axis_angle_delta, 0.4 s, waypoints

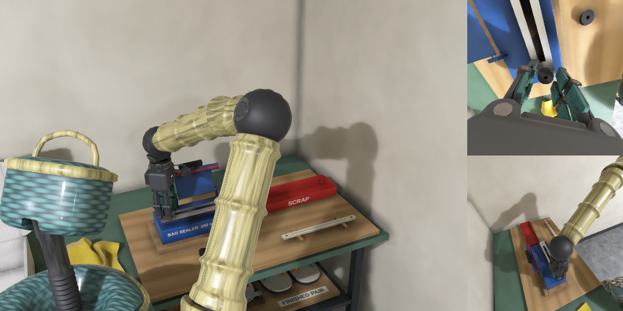R 624 94 954, 0 1 -100, -99 -13 0, 36. Camera -472 -502 1777, 84 28 -47, 30 -95 -3

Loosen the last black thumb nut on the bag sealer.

position: 0.0 -0.1 0.0; rotation: 0.05 0.04 -1.00 1.8; gripper: 1.7
